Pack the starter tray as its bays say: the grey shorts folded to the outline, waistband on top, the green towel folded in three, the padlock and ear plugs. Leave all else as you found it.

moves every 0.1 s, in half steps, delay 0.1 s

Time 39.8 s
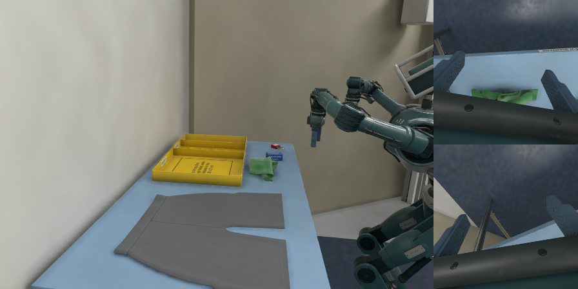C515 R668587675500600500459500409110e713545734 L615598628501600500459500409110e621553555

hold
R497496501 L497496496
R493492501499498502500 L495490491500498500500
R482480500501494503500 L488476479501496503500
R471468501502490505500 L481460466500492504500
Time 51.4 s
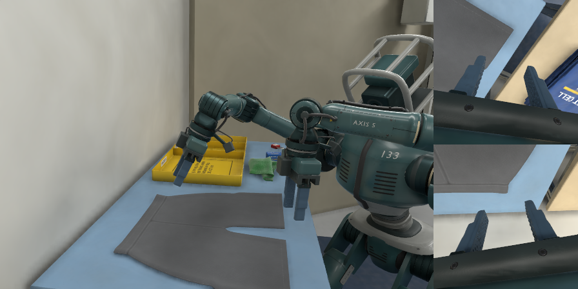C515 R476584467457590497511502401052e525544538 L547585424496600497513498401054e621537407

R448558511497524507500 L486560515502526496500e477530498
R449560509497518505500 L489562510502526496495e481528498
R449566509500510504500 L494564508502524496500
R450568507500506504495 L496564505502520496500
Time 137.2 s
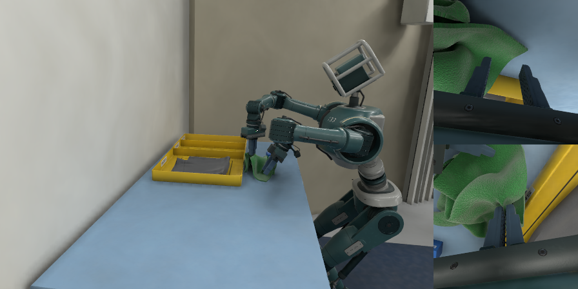C515 R544615637500600500419500441004e580558703 L558629614450587499501500400041e560564546

hold
hold
hold
L505510503
L511518505
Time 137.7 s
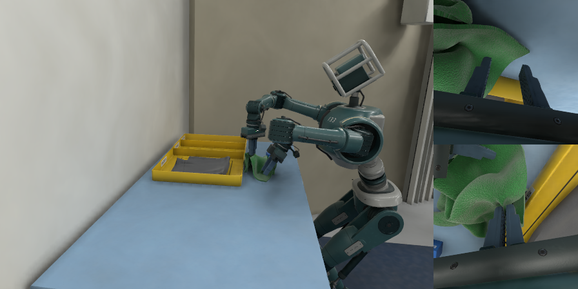C515 R544615636500600500419500441004e580558703 L558629614450587498503500400041e560565547

L513524506
L511522505502500501500
L507512503
L504504502
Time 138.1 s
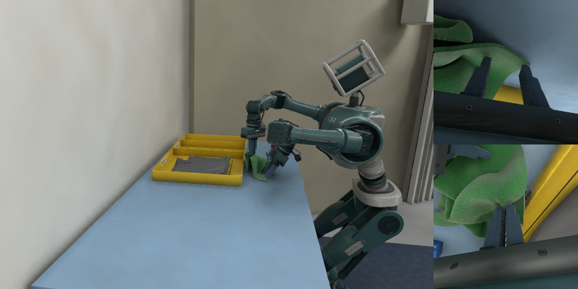C515 R544615637500600500419500441004e580558703 L560634615450586499503500400041e559568550

hold
R500502500
R500502500502500501500
L498502499
L498504499
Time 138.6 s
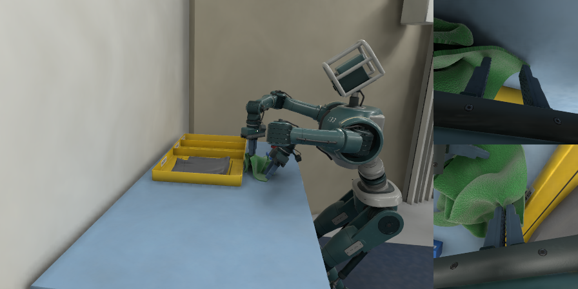C515 R544615637500600500419500441004e580558702 L560634616450586499503500400041e559568550

L498504499
L497504501
L496504500
L497506501
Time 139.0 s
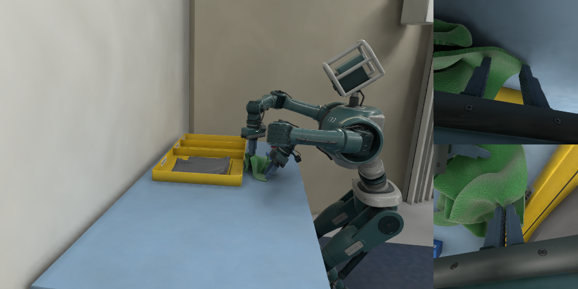C515 R544615637500600500420500441004e580558702 L560635615450586499503500400041e559569550

L498504499500500500497
L498504499500500500496
L498504499
L497504501500500500497
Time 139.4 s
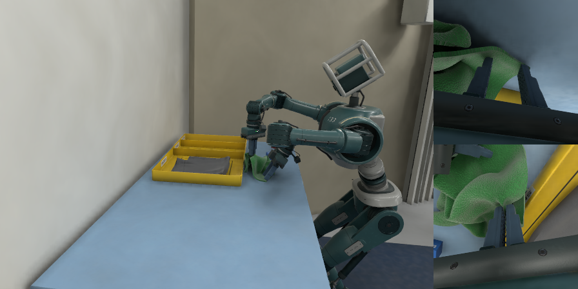C515 R544615637500600500420500441004e580558702 L559635615450586499503500400037e559569550

hold
L498504499500500500496
hold
hold
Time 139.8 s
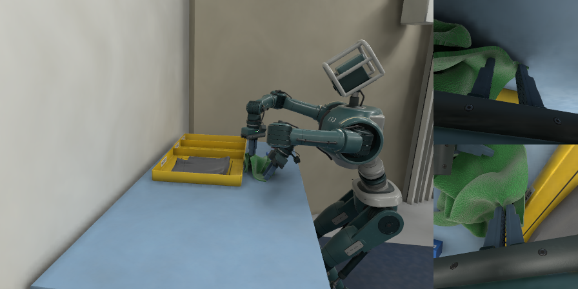C515 R544615637500600500420500441004e580558702 L559636616450586499503501400030e559569550

hold
L498506499498500499496
hold
L500504500498500499496
hold
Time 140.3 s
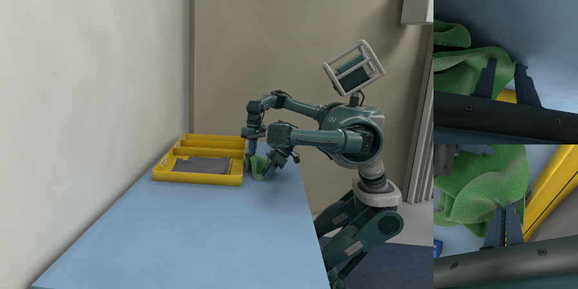C515 R544615637500600500420500441004e580558702 L559636616450586499503500400027e559570550

L501506498500500500496
hold
L499506497501500498495
hold
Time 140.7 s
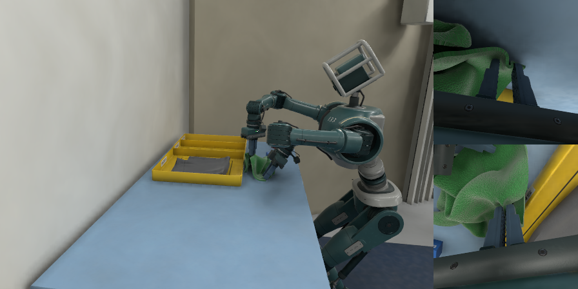C515 R544615637500600500420500441004e580558702 L559636616449586499503501400019e559570550

hold
L500506500498500499500
L501506498498500499496
hold
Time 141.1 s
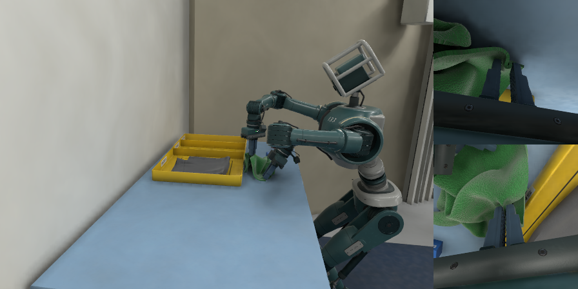C515 R544615637500600500420500441004e580558702 L559636616450586499502501400014e559570549

L501506498498500499497
hold
L500506500498500499497
hold
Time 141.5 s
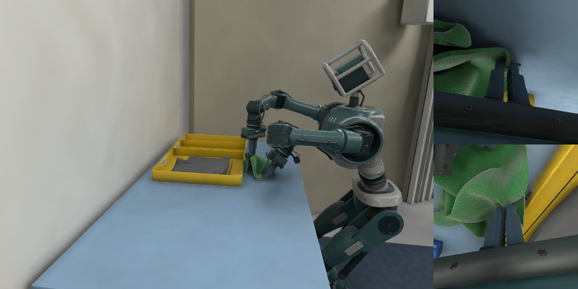C515 R544615637500600500420500441004e580558702 L559636616449586499502500400007e559570550

L499506497501500498500
hold
hold
hold
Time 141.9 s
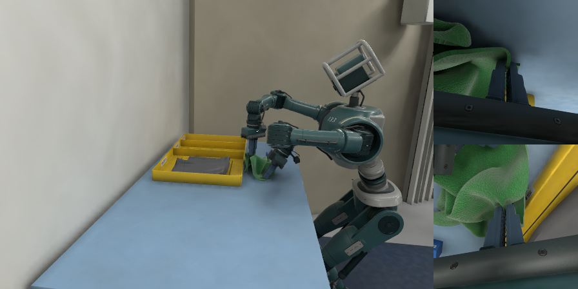C515 R544615637500600500420500441004e580558702 L559636616450586500502501400004e559570549

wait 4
R500500500500500500516
hold
hold
hold
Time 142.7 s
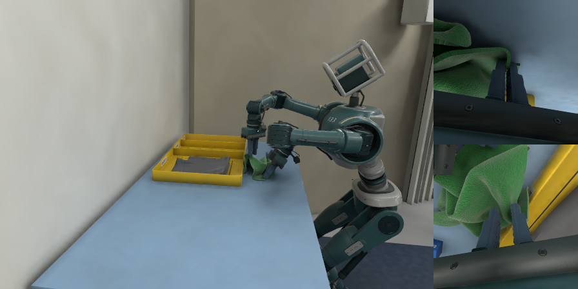C515 R544615637500600500420500441020e580558702 L559636616450586500502501400004e559570549

R498498499500500500520
R498492499
R500492500
R500496500
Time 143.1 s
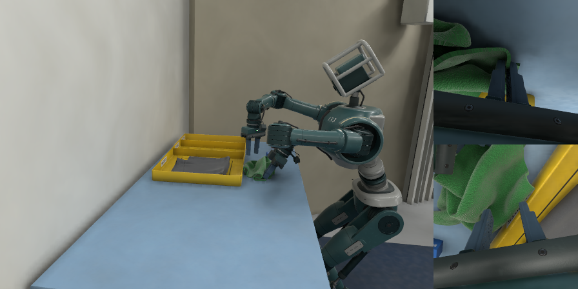C515 R544614636500600500420500441040e580558702 L559636616450586500502501400004e559570549

hold
hold
R499498502498502499500 L501504498498500499500
R498496504 L501500498
R498492508496504498500 L500494500
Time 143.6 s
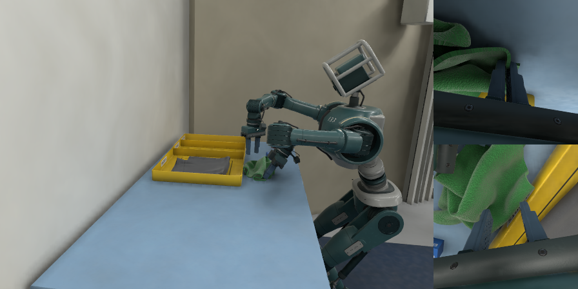C515 R544613637500600500419500441040e580558702 L559636615450586499502500400004e559570549

R499486511496504498503 L500488500
R499482515495506496500 L500480500
R500478518494508495506 L500472500
R500474524492510494500 L500466500
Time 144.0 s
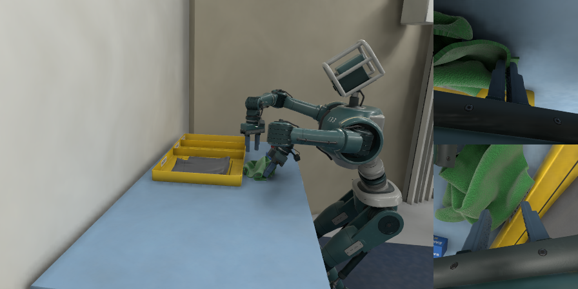C515 R544610639502600497417500444046e581557705 L559632615450587499502500400004e559568549

R500470529489512495503 L499462502497500501500
R501470529487514494500 L499456502498502504500
R503470530486514491500 L498450504500504504500
R508474530486514491500 L500448504500504504500e508464497
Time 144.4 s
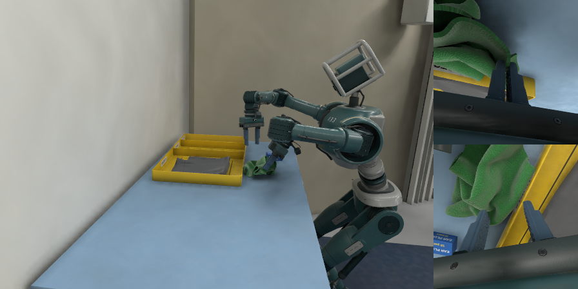C515 R544604645506599488412499452049e584557711 L558624616449586499501499400004e560564549

R509478531484512492505e525500541 L500448504500504504500
R511480532483512494500 L501448507499504506500
R511480532480512495500 L501448507499504506500
R514482531480510495500 L501448507501506507500
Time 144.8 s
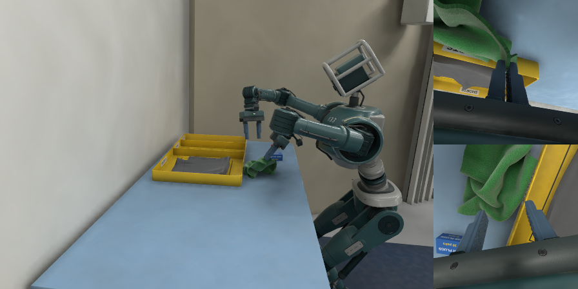C515 R546599652509597476408499461054e589557720 L558613617445584501498499400004e561557548

R515482534481510493505 L500446509501506507500
R514482531481510493500 L500448509499504506500
R513484533481510493500 L500448509500504504500
R513484533482510496500 L502448510500506504500
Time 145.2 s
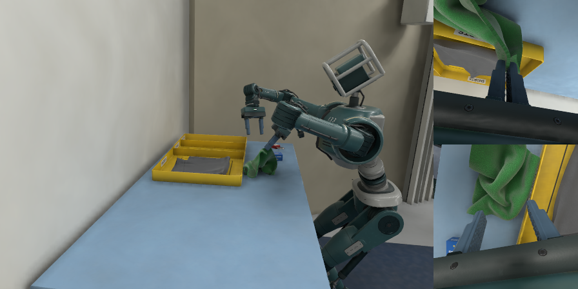C515 R549596659511591461405498468059e596561729 L558602619442581503494499400004e563551548

R514484531482512496505 L502446510501506507500
R514486531481512493500 L502448510501506507500e513468500
R514488531481510493500 L500448509499506506500
R515488529481510493500 L500446509499506506500
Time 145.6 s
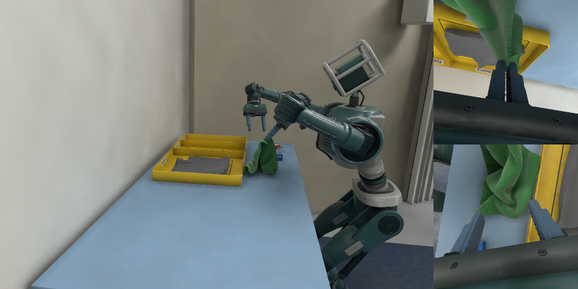C515 R552592665510585448403498477064e603564737 L559590621438578506490500400004e566545548

R513488528480510495504 L503448508499504506500
R511490528480510495500 L500448509502504505500
R512492526481510493500 L500448509502506505500
R511494523481510493500 L499446506501506507500
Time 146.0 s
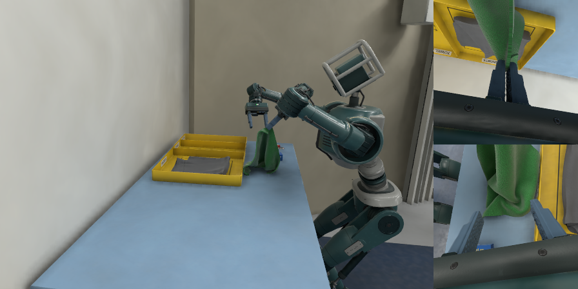C515 R555590671509576436401499484068e611568743 L559579623435576508487500401004e568540549

R510496520482510496504 L499446506500506509500
R511496519480510499500 L499448506501506507500e524466492
R511496519480510499500 L499448506503506508500e533458487
R512496517480510499500 L499446506502506510500e528466489
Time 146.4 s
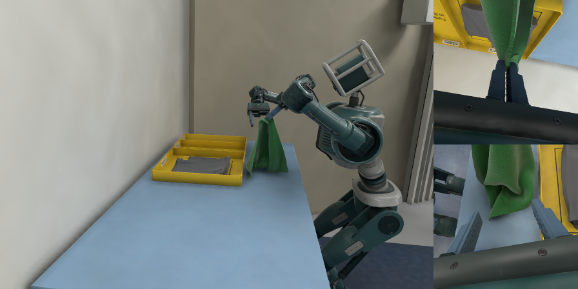C515 R557589675505566425400499492072e619572747 L559568624432572512482500402004e571535548

R513496515479510501503 L498446508502508510500e518478495
R514496513479510501500 L497446507503508508500e513484495
R515496514480510499500 L497446507503506508500
R516498512479510499500 L497446505501506507500
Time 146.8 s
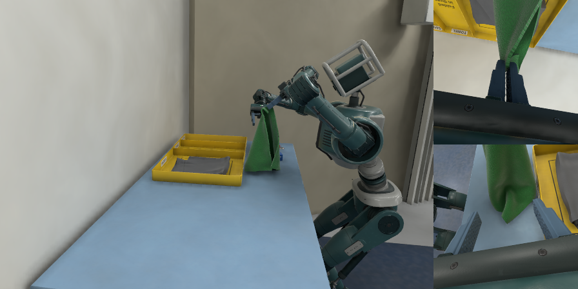C515 R560588679499554416400498500075e628575751 L558556626428567517477500403004e576529546

R516496512478510500500 L498448508501506507500
R517496510479510501500 L498446508503506508500
R516496508482510500504 L497448505502506510500
R514498507482508500500 L497452505500506509500
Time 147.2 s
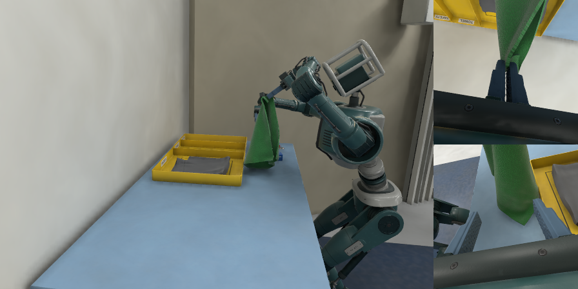C515 R564587681492541409400498508075e637577753 L558545627425563521473500404004e578526546

R513498506485508499500 L497458505501506507500
R511500505487506500500 L497464505502506505500
R510498503488504501500 L498470504502504505500
R508500502489504499500 L499476502
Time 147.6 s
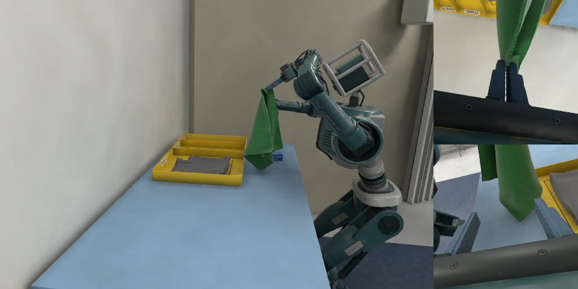C515 R566587682487531406401499513079e644578754 L557537628423559524470499405004e580524546

R508500502492504498500 L501482503501502503500
R506500501496502500500 L499486502
R502500501497500501500 L499492502
R500500500
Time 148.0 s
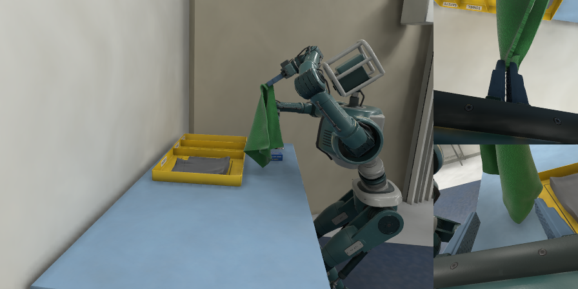C515 R568587682485526405401500515079e648578754 L557533629423558525469499405004e581524547

L500500500
hold
hold
hold
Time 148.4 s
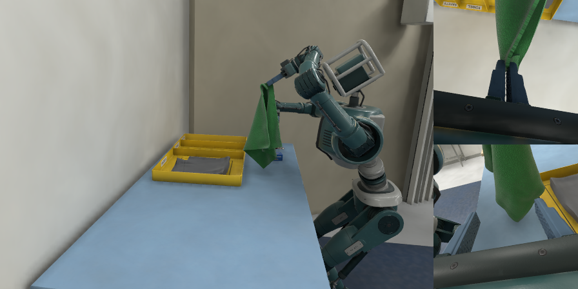C515 R568587682486526404401500515079e648578754 L557533629423558525469499405004e581523547

hold
hold
hold
hold
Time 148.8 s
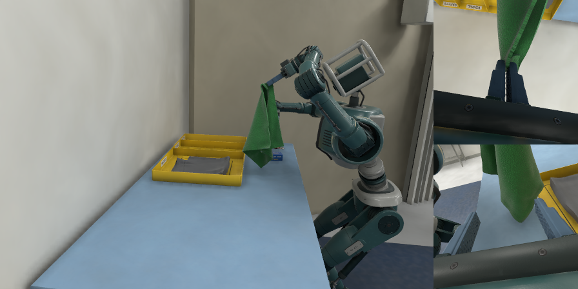C515 R568587682486526404401500515079e648578754 L557533629423558525469499405004e581523547

hold
hold
hold
hold
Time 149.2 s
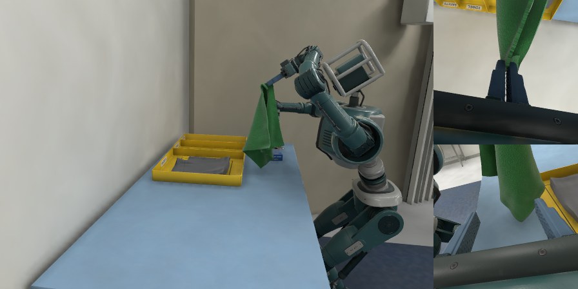C515 R568587682486526404401500515079e648578754 L557533629423558525469499405004e581523547

hold
hold
hold
hold
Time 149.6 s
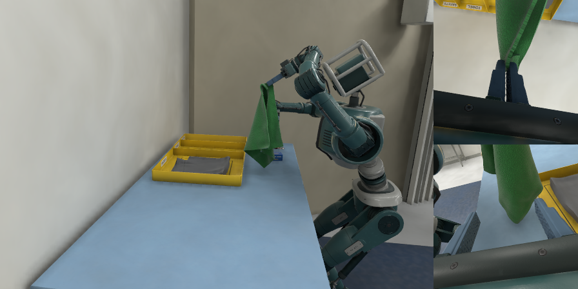C515 R568587682486526404401500515079e648578754 L557533629423558525469499405004e581523547

hold
hold
hold
hold
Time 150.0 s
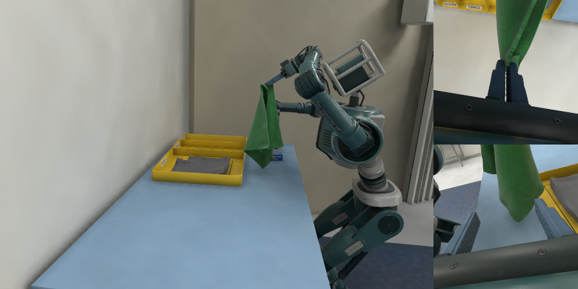C515 R568587682486526404401500515079e648578754 L557533629423558525469499405004e581523547

hold
hold
hold
hold
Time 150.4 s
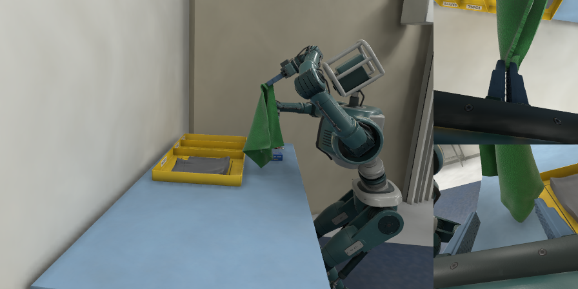C515 R568587682486526404401500515079e648578754 L557533629423558525469499405004e581523547

hold
hold
hold
hold
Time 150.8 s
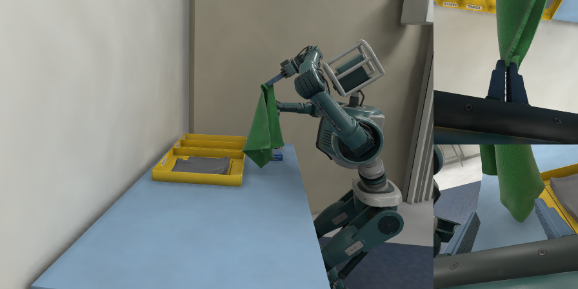C515 R568587682486526404401500515079e648578754 L557533629423558525469499405004e581523547

hold
hold
hold
hold
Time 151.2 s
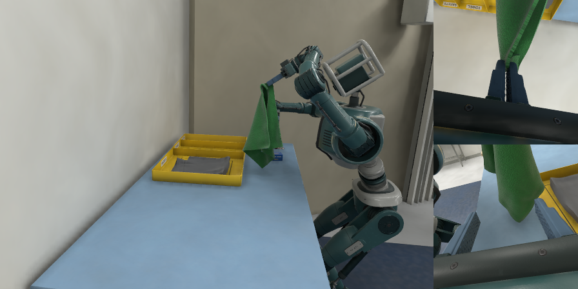C515 R568587682486526404401500515079e648578754 L557533629423558525469499405004e581523547

hold
hold
hold
hold
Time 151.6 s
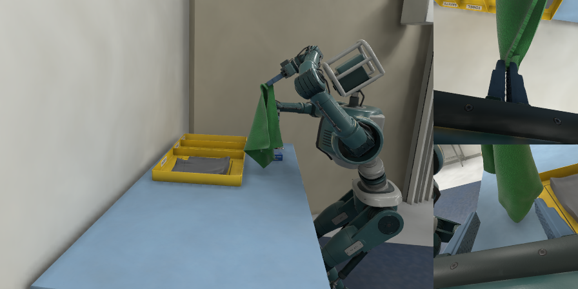C515 R568587682486526404401500515079e648578754 L557533629423558525469499405004e581523547

hold
hold
hold
hold
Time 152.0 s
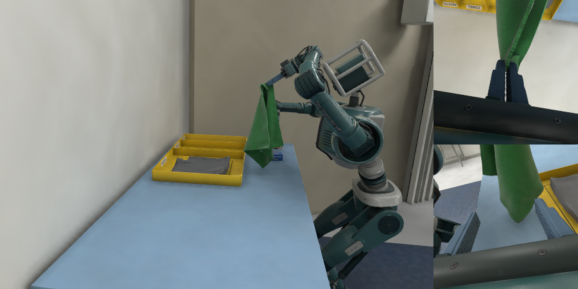C515 R568587682486526404401500515079e648578754 L557533629423558525469499405004e581523547

hold
hold
hold
hold
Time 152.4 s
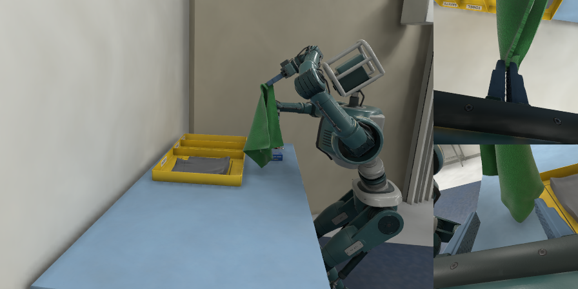C515 R568587682486526404401500515079e648578754 L557533629423558525469499405004e581523547

hold
hold
hold
hold
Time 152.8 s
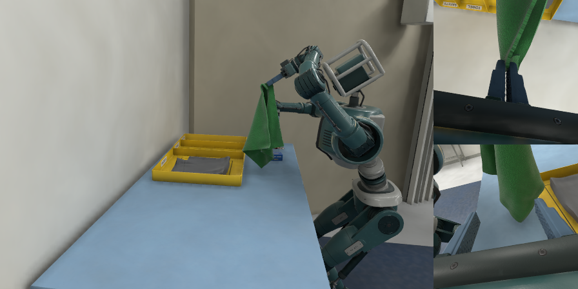C515 R568587682486526404401500515079e648578754 L557533629423558525469499405004e581523547

hold
hold
hold
hold
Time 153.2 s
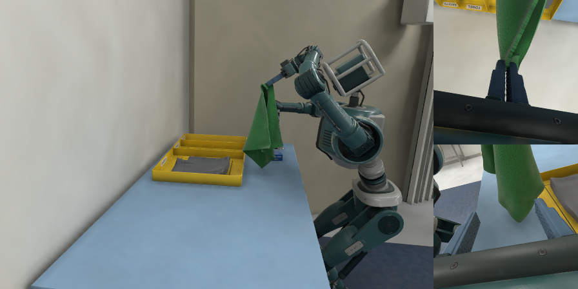C515 R568587682486526404401500515079e648578754 L557533629423558525469499405004e581523547

hold
L500500500500502500500
L500498500
L500498500497504501500
L500498500494504499500
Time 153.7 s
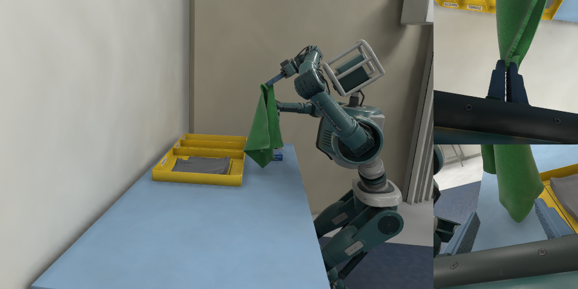C515 R568587682486526404401500515079e648578754 L557533629423558526468499405004e581524546

L500498500493506497500
L502496501493506497500
L500494500490508497500
L500494500488510497500
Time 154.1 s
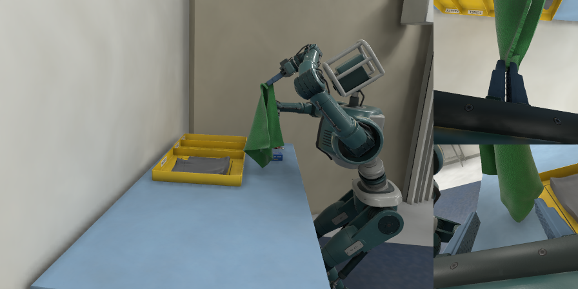C515 R568587682486526404401500515079e648578754 L557532629425561526465496407004e581524547

L500494500488512497500
L500494500487512496500e505494503
L500492500485512495500
L500492500482514496500
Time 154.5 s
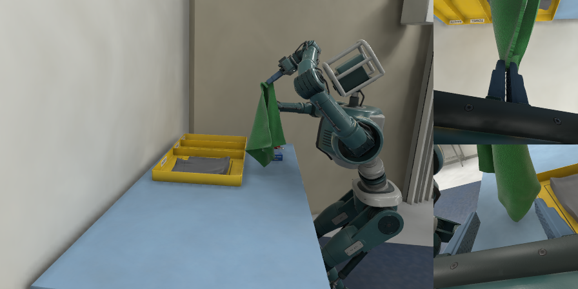C515 R568587682486526404401500515079e648578754 L557531629429565526457489410004e581523547

L500494500480516495500
L500494500478518494500
L501494498477518491500e510490511
L501494498477518491500e517484506
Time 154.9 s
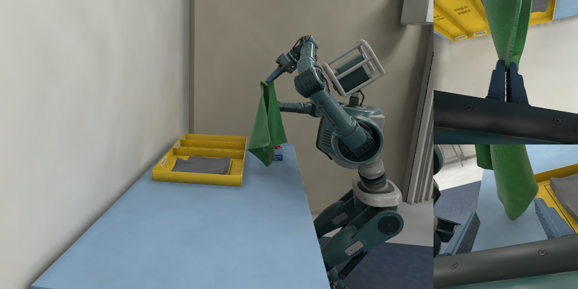C515 R568587682486526404401500515079e648578754 L557529629434571524447478418004e581522550

L501494498478518494500
L501496498478520494500
L500498500479522497500e508492506
L500498500483524499500e514488498
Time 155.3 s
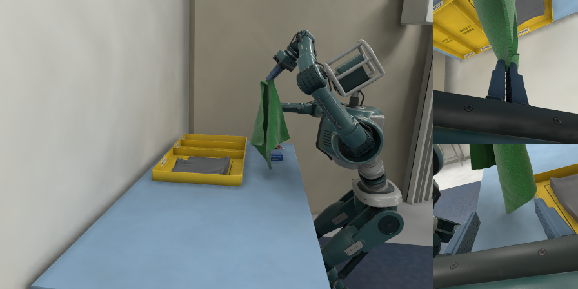C515 R568587682486526404401500515079e648578754 L557528628441578521435470431004e583520552

L501496498485524499500
L499496497484526497500
L500498500484526497500
L500498500483524499500
